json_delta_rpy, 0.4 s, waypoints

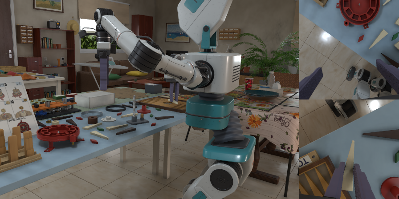R 351 -278 93, 0 0 -100, 70 71 0, 21. L 360 421 270, 0 0 -100, 56 -83 0, 128. Base. Camera -293 1272 427, 46 -87 -20, -88 -47 3

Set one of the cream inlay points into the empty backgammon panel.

{"right": {"position": {"x": -2.2, "y": -55.6, "z": 1.8}, "rotation": {"roll": -0.3, "pitch": 0.2, "yaw": -29.7}, "grip": 0.09}, "left": {"position": {"x": -0.1, "y": -0.5, "z": 0.6}, "rotation": {"roll": 0.1, "pitch": 0.4, "yaw": -0.4}}}
